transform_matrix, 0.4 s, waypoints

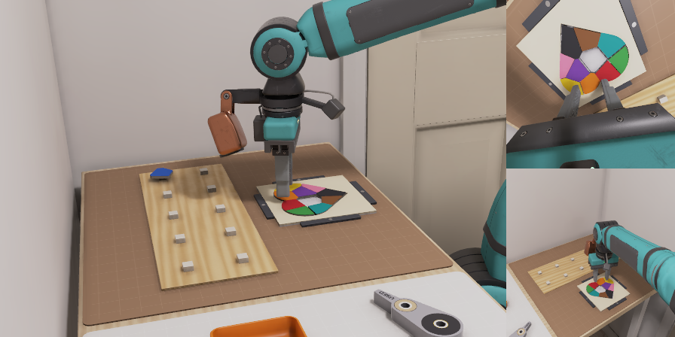R 308 -206 28, 0 0 -100, 66 75 0, 40. Camera 895 640 457, -49 -79 -36, -84 54 -5
matrix: -0.752 0.659 0.001 0.308 0.659 0.752 -0.001 -0.206 -0.001 0.000 -1.000 0.028; gripper: 0.040

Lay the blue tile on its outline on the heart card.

matrix: -0.753 0.658 0.000 0.350 0.658 0.753 -0.004 -0.270 -0.003 -0.003 -1.000 0.058; gripper: 0.052
